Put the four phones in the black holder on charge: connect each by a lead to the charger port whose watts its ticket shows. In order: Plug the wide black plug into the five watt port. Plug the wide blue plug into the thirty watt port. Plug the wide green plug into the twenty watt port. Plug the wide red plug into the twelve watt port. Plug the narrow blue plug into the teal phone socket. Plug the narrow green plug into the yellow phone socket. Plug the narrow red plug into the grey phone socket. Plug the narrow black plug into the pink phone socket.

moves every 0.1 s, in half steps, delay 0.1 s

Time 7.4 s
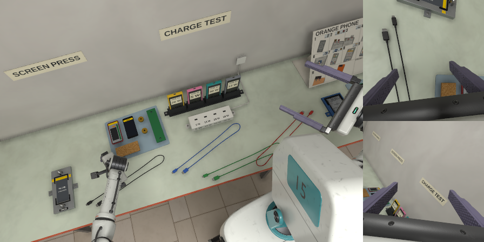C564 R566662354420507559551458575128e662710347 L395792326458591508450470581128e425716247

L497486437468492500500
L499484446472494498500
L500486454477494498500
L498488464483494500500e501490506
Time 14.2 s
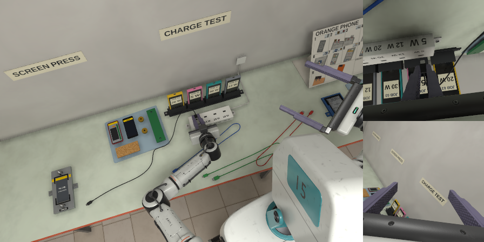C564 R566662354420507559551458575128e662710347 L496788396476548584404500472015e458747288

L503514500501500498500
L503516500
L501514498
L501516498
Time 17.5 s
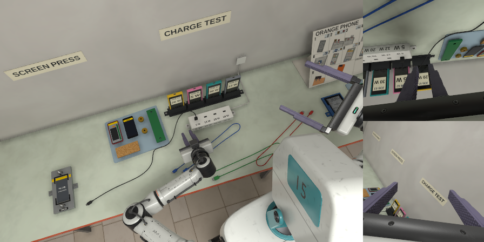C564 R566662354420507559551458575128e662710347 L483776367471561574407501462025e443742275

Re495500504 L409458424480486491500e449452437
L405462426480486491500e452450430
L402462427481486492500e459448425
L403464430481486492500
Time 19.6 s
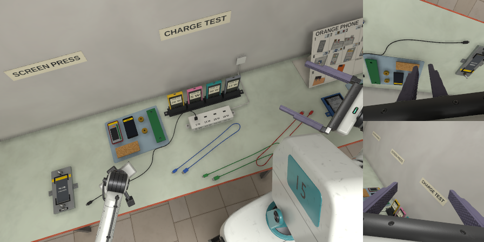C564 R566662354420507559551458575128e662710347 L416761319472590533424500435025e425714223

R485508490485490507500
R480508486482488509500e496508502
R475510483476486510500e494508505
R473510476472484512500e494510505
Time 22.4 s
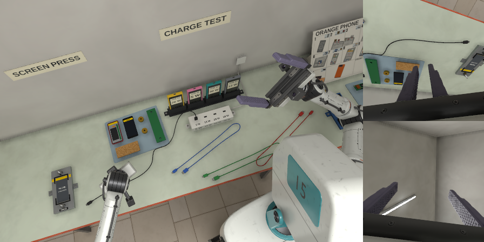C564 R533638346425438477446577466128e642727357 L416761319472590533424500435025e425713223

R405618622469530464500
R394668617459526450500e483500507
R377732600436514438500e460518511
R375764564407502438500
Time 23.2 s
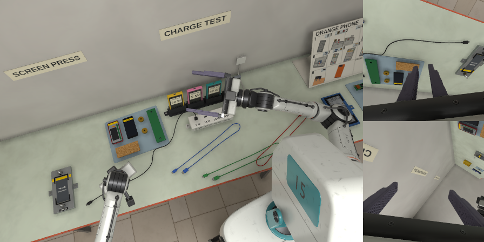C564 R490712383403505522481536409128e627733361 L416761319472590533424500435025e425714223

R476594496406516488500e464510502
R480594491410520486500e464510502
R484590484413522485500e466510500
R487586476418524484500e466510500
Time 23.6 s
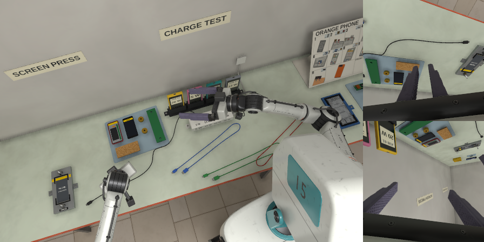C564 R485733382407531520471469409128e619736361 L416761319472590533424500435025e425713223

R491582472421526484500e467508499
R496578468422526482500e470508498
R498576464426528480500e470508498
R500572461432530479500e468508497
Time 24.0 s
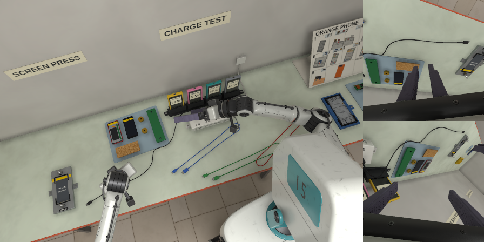C564 R483751376415552511450429450128e612738361 L416761319472590533424500435025e425713223

R504564459437530478500e471508497
R507560459441530476500e472508495
R508556457446530477500e472506495
R510550458450530477500e476506496
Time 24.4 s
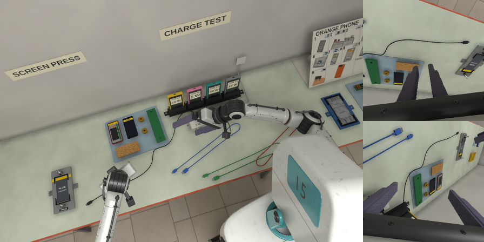C564 R484766367427568500432427500128e605740360 L416761319472590533424500435025e425714223

R511546459453530477500e476506496
R511540459458528476500e476504496
R513534460463526476500e477504494
R514530463466526476500e479504495
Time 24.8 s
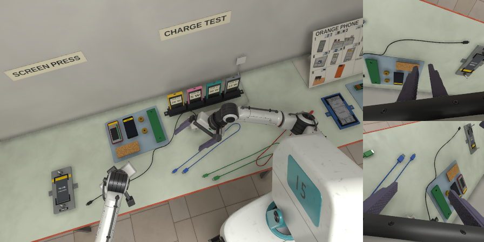C564 R486776358439578489425447540128e600741359 L416761319472590533424500435025e425714223

R514528466469524478500e481502496
R513524468473522479500
R512520469477520481500
R511518474478518482500
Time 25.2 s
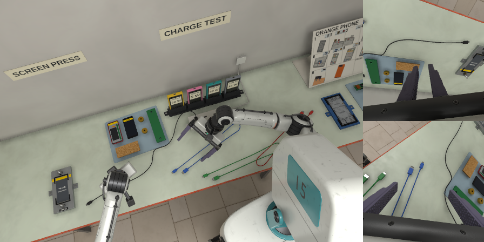C564 R489782350450584480428472564128e596742358 L416761319472590533424500435025e425713223

R510514478483516483500
R509510480486514485500
R507508483489510488500
R508508486490508490500
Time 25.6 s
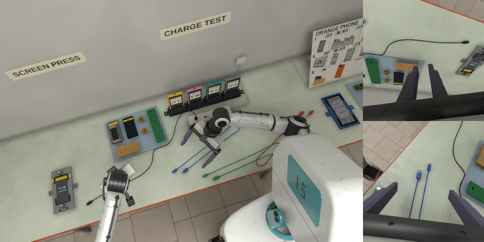C564 R492785345458587474435491575128e593743357 L416761319472590533424500435025e425714223

R505506489493508493500
R505504493496506495500
R502502497498502496500
hold
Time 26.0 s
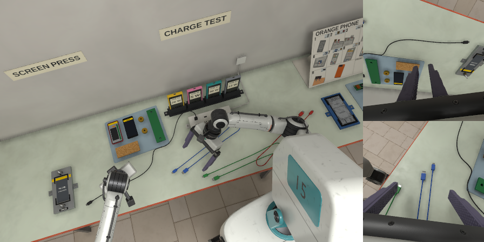C564 R493787342461588471439499579128e592743356 L416761319472590533424500435025e425714223

hold
hold
R497506498500500500460
R493514493500500500460
R491516491500500500460
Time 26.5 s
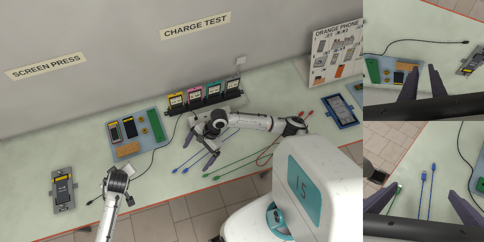C564 R493787342462588471439500579128e592743356 L416761319472590533424500435025e425713223

R492516494
R495516494500500500460
R493516493500500500460
R492516494500500500460
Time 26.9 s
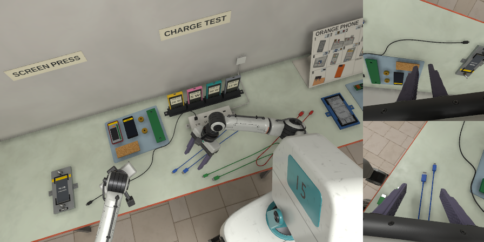C564 R491791340462588470439500579075e590745355 L416761319472590533424500435025e425714223

R489518492502500501469
R477536481
R465552470
R467548474
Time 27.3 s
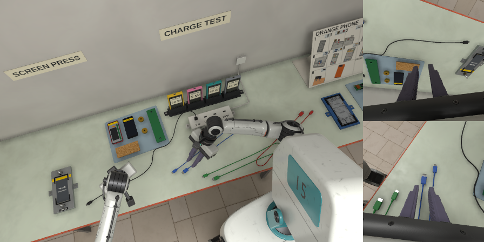C564 R488796338462588471439500579024e588747353 L416761319472590533424500435025e425713223

R477532484
R490520493
R495510497
hold
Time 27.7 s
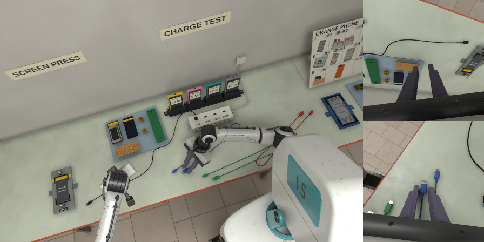C564 R483804334462588471439500579024e583750349 L416761319472590533424500435025e425714223

R498502499
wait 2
R498502499499502502476
hold
R498502499500500500500
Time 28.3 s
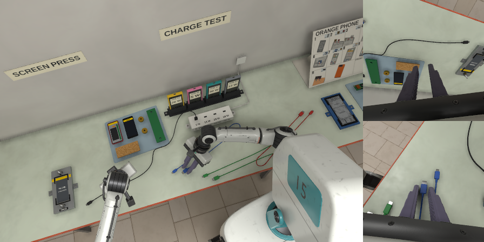C564 R483804334462588471439500579024e583750349 L416761319472590533424500435025e425714223

hold
hold
hold
R502490501e504492508
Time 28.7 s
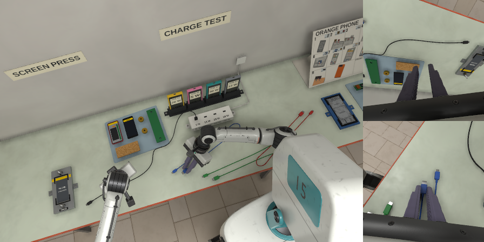C564 R482804334462588471439500579015e583750349 L416761319472590533424500435025e425714223

R505468506
R521448519503496495500
R543438537510486485500
R557442552520476478500
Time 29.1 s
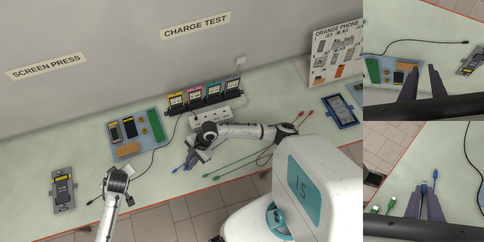C564 R486797337465589472437499578015e584747351 L416761319472590533424500435025e425714223

R565454560529468469500
R566466563536464466500
R563472563539462469500
R562478565541464470500e490440515
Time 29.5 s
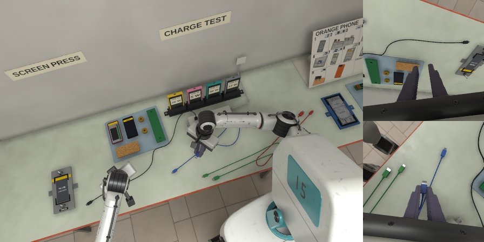C564 R499787350490599489420499560015e581733357 L416761319472590533424500435025e425714223

R559482566544464472500
R554484567545464478500
R549486566545464480500
R547486565546464483500
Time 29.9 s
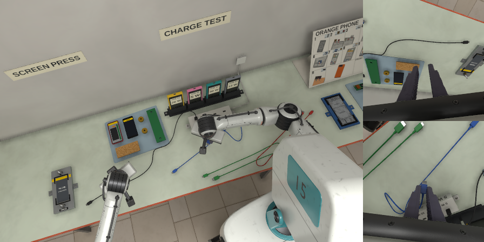C564 R512783364507597522406499535015e581723360 L416761319472590533424500435025e425713223

R543486564548464487500
R540488565548464490500
R537490565548464494500
R533490564550464498500e559482517
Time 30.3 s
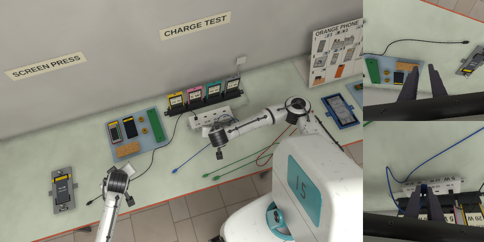C564 R521780379504582557400500508015e588718363 L416761319472590533424500435025e425713223

R531490563550464501500e563484515
R529496564547466503500e570492512
R529500567541468507500e573498507
R527510565531476507500e567504503
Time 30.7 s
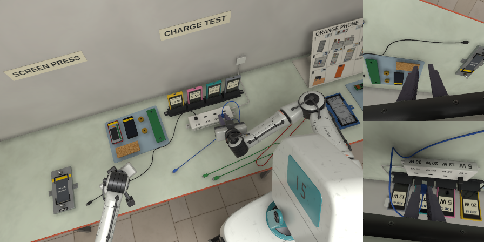C564 R528779393484556581402500480015e601716366 L416761319472590533424500435025e425714223

R523526562515488503500e549508500
R515536552e523510499
R505538535500500500500e504516498
R499526519e498510499
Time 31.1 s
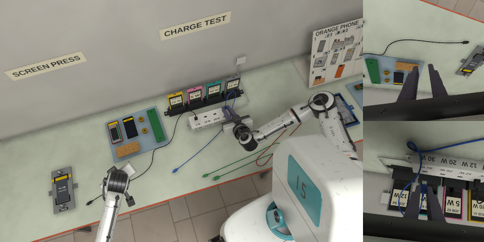C564 R532785405476547585404500473015e612717367 L416761319472590533424500435025e425714223

R498512506
hold
hold
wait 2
R501506498
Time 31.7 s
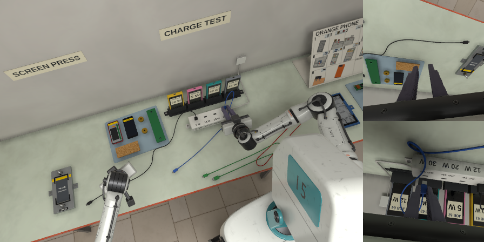C564 R532788407476547585404500472015e611719366 L416761319472590533424500435025e425713223

R501514498
R501516498
R500514500499500502500
R500516500497500500500
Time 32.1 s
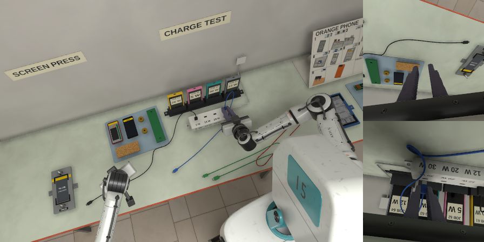C564 R532790406476547585404500473015e611720366 L416761319472590533424500435025e425713223

R500518500
R501512498498500499500
hold
R501510498
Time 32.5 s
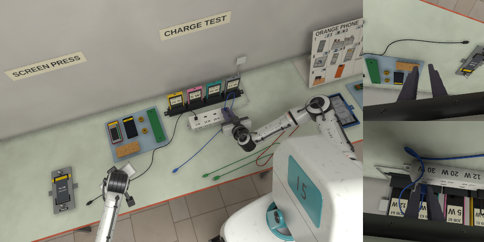C564 R532792406476547585404500473015e611722366 L416761319472590533424500435025e425713223

hold
R501512498
R501518498496500499500
R501526498
R501532498492500497500
R501536498
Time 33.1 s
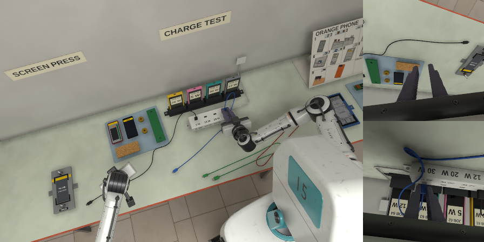C564 R532792406476547585404499473015e611722366 L416761319472590533424500435025e425713223

R501536498490498498500e496502499
R501530498
R501514498496500499500
R501504498500500500500
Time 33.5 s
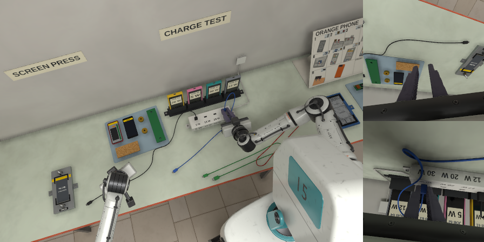C564 R532793406476548585404499473015e610722366 L416761318472590533424500435025e425713223

R500500500
hold
hold
hold
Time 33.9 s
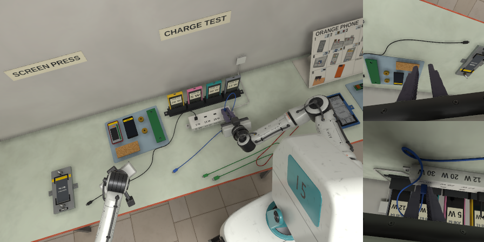C564 R532793406476548585404499473015e610722366 L416761319472590533424500435025e425713223

R500500500500500500510
hold
hold
hold
R501498496
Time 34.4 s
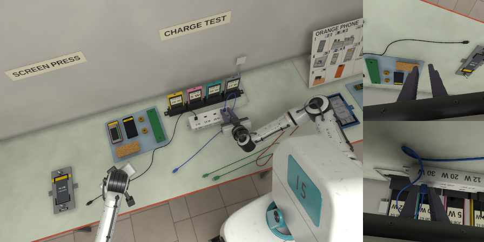C564 R532793406476548585404499473025e610722366 L416761319472590533424500435025e425713223

R504486481
R509470462
R514452441496504499500e502476504
R516442428488512496500e489472505
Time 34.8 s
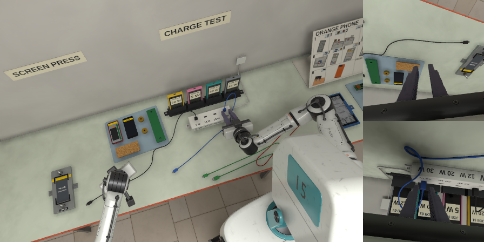C564 R534789400476548584404499473025e612721366 L416761319472590533424500435025e425713223

R514444424473526496500e469476503
R514456424460538494500e456484501
R511466425455544495500e451486500
R507472424452544498500e452482498
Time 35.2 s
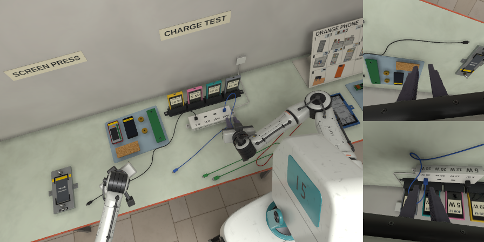C564 R537778384495566575400499494025e607716367 L416761319472590533424500435025e425714223

R504478425452544503500e460462499
R501484425454544507500e471452499
R495488426455544512500e484474499
R493492427455544515500e500504500
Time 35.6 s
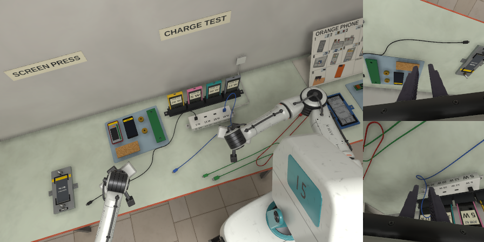C564 R538773368512588546404499527025e599709366 L416761319472590533424500435025e425713223

R490498427456542518500e512522501
R487502428458542522500e523528502
R484506428463542525500e535532502
R482510431463542528500
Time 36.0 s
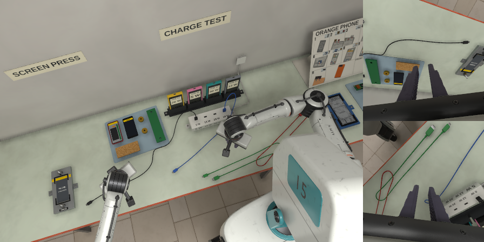C564 R535773352507599512418499557025e601712367 L416761319472590533424500435025e425713223

R479518432465542532500
R476526432469542534500
R476536437473542535500
R476546444476540534500
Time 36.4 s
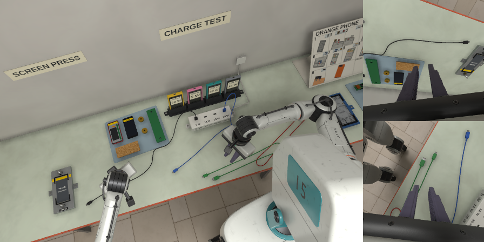C564 R530777337483598489441499581025e611722366 L416761319472590533424500435025e425714223

R479554456481532531500e560600459
R485556470487522525500e548626438
R491554484492514514500e532596444
R497548493
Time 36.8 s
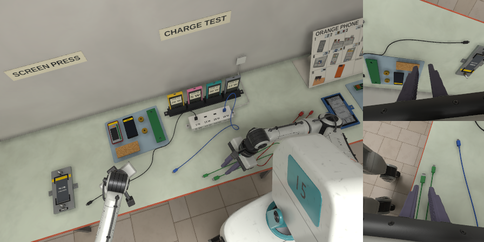C564 R526789328460590483460500591025e624743357 L416761319472590533424500435025e425714223

R498532496
R500514497500500500500
hold
hold
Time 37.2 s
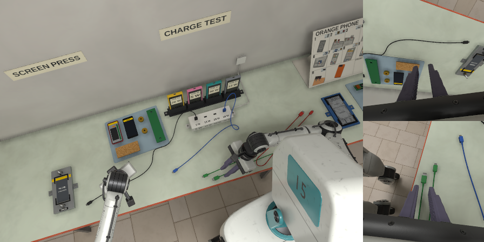C564 R526795328459590483461500592025e626749353 L416761319472590533424500435025e425713223

R480524491
R459548481
R462546481
R477530491e480528483
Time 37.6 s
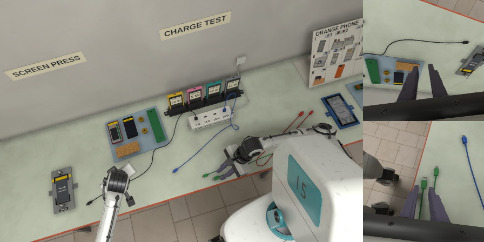C564 R521801325459590482461500592025e622752352 L416761319472590533424500435025e425713223

R488518496e491526482
R495512497e496520485
hold
R500502500
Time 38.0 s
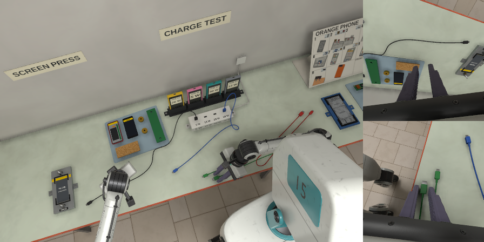C564 R518805324459590483461500592025e619757348 L416761319472590533424500435025e425714223

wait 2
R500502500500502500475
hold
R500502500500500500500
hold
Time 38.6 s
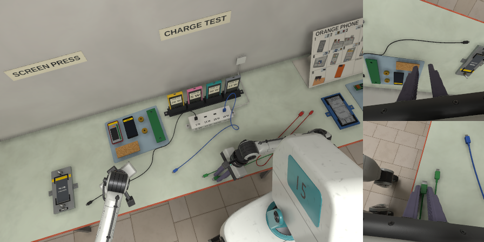C564 R518805324459590483462500592016e619758348 L416761319472590533424500435025e425714223

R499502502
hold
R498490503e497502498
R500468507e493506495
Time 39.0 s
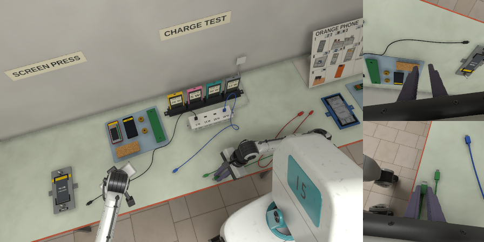C564 R518804324459590483461500592015e619758348 L416761319472590533424500435025e425714223

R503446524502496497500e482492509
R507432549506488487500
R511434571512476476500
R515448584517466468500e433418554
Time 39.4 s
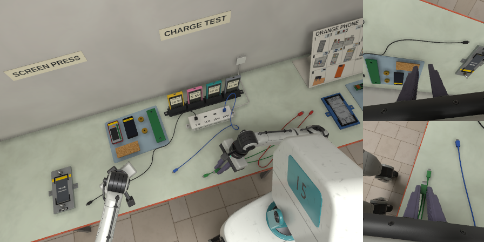C564 R519792332466592484456499590016e615755351 L416761319472590533424500435025e425714223

R517460587524460463500e428412547
R516470589528460463500
R515478586531460466500e441422525
R512484584535458468500e452408523
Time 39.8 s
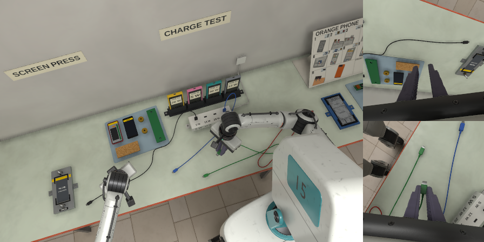C564 R523784351495600495431500573015e600738360 L416761319472590533424500435025e425714223

R510488583537458472500e459406517
R509490582539458476500e467426509
R506492579539458479500
R502494577543458481500
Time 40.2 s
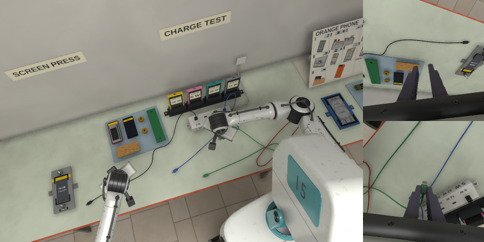C564 R525782369513596525412500547015e591719364 L416761319472590533424500435025e425714223

R499496575543460484500
R495498570544458489500
R493500566545458492500
R492502560545458495500e518490505
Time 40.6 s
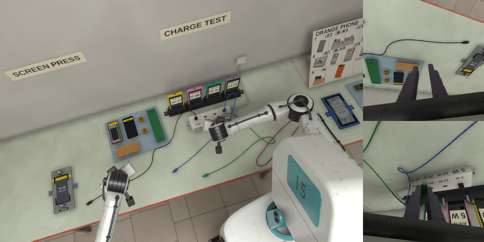C564 R524781385510581558401500517015e589715364 L416761319472590533424500435025e425714223

R490504559546460498500e525504506
R489506554545460502500
R487510542538464505500
R486512534533468506500
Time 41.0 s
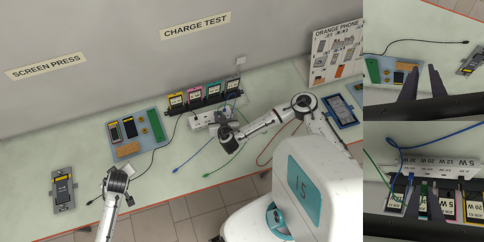C564 R522782397489557582401500486015e595715365 L416761319472590533424500435025e425713223

R489518526524478504500
R493526520512488504500
R497522515
R498510506
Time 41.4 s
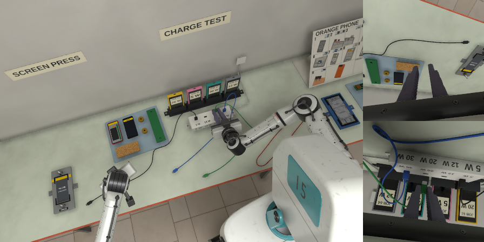C564 R520787403475544586404500472015e599719366 L416761319472590533424500435025e425714223

hold
hold
R500500500
R500504500
R500512500503500500500
